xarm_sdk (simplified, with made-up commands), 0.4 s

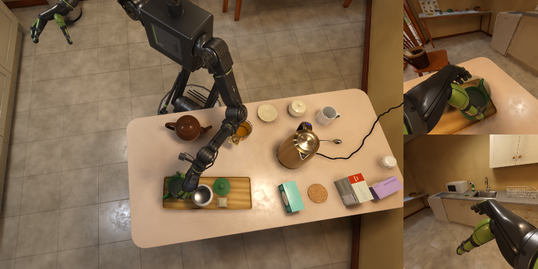R 436 -269 540, 65 41 -63, 71 -64 31, 96, tips 15 -12 123, 21 106 124, 4 106 125, -13 107 122, -28 104 102. L 560 387 126, 33 -49 -81, -84 -55 -1, 91, tips 15 12 123, 21 -94 125, 4 -94 125, -13 -90 121, -27 -87 110. Base. Camera 651 603 1335, -28 -21 -94, -59 81 -1
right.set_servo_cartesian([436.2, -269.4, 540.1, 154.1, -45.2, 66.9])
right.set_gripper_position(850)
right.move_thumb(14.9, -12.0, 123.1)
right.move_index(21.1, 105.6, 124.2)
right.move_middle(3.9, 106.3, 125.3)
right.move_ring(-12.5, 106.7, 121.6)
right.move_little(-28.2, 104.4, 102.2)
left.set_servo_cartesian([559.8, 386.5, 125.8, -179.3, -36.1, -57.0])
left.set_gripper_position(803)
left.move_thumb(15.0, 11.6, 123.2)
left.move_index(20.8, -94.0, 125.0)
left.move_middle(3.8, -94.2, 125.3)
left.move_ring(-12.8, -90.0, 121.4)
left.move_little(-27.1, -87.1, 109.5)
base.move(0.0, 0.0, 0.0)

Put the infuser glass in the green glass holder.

right.set_servo_cartesian([436.2, -269.4, 540.1, 154.0, -45.2, 66.9])
left.set_servo_cartesian([559.5, 386.6, 116.6, -179.2, -36.1, -57.0])
left.set_gripper_position(663)
left.move_thumb(14.0, -7.4, 127.2)
left.move_index(20.3, -80.9, 125.3)
left.move_middle(4.0, -85.7, 125.2)
left.move_ring(-12.5, -89.1, 121.5)
base.move(-0.1, 0.1, 0.0)
